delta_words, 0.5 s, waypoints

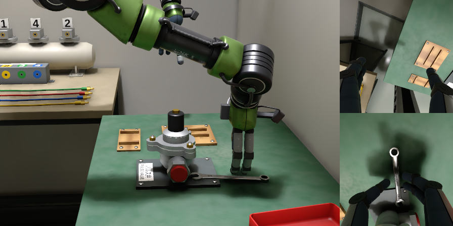R 147 414 895, -4 100 0, 1 0 -100, 25, tips 0 -22 145, 12 20 146, -12 21 146. L 6 265 1348, 0 100 0, 32 0 -95, 126, tips 0 75 145, 12 -73 147, -12 -74 147. Base. Camera 457, 0 32 95, 100 0 0

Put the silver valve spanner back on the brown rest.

R left 1 down 27 near 1 ccw 1 tipright 1 close 5t500502500i500499501m500499501 L right 0t500500500i500500500m500500500
